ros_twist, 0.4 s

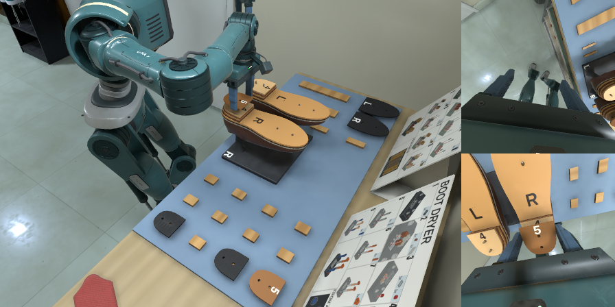R 368 -171 219, 1 -1 -100, -56 -83 0, 67. L 378 230 279, 1 1 -100, 30 -95 0, 92. Base. Camera 348 -972 786, -1 72 -70, 100 1 0

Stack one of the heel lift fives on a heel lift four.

right_twist: {linear: {x: 0.001, y: 0.001, z: -0.010}, angular: {x: 0.00, y: 0.00, z: 0.00}}
right_gripper: {position: 0.060}
left_twist: {linear: {x: 0.000, y: 0.000, z: 0.000}, angular: {x: 0.00, y: 0.00, z: 0.00}}
left_gripper: {position: 0.092}
cmd_vel: {linear: {x: 0.000, y: 0.000}, angular: {z: 0.000}}
